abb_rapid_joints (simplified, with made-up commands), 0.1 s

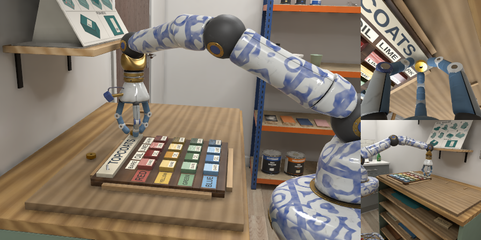R joints 3 57 -44 58 37 78 27, 613 -230 67, -1 1 -100, 39 -92 -2, 32, tips 0 -24 147, 20 12 147, -21 12 146. Torso joints 543. Base. Camera 338 812 418, 12 -95 -28, -99 -14 3
MoveAbsJ [3.2,57.1,-43.8,58.0,36.9,77.8,26.8], v10, fine, tool0;
g_MoveTo 31.5;
Set_thumb [0.0,-24.1,146.6];
Set_index [20.1,12.3,146.6];
Set_middle [-20.5,11.7,146.1];
Set_torso [542.8];
Set_base [0.0,0.0,0.0];

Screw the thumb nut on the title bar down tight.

MoveAbsJ [4.7,56.0,-39.8,58.0,33.4,76.6,-1.6], v200, fine, tool0;
g_MoveTo 33.5;
Set_thumb [0.0,-24.8,146.6];
Set_index [20.9,12.2,146.6];
Set_middle [-21.5,12.7,146.1];
Set_base [0.0,0.2,0.0];
